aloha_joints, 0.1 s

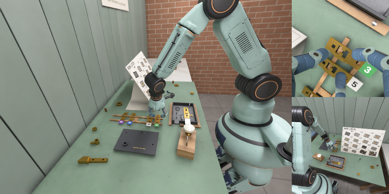R joints -10 23 119 -35 40 -52, 401 -18 60, 0 -35 -94, 0 94 -35, 41, tips 0 -29 147, 24 14 146, -25 15 147. Torso joints 274. Base. Camera 317 599 524, 21 -85 -49, -98 -21 -6
[-0.166, 0.395, 2.069, -0.609, 0.698, -0.900, 0.29, 0.000, -0.029, 0.147, 0.024, 0.014, 0.146, -0.025, 0.015, 0.147, 0.274, 0.000, 0.000, 0.000]

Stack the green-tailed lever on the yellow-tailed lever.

[-0.168, 0.424, 2.071, -0.634, 0.673, -0.871, 0.29, 0.000, -0.028, 0.147, 0.025, 0.014, 0.146, -0.025, 0.015, 0.147, 0.274, 0.000, 0.000, 0.000]
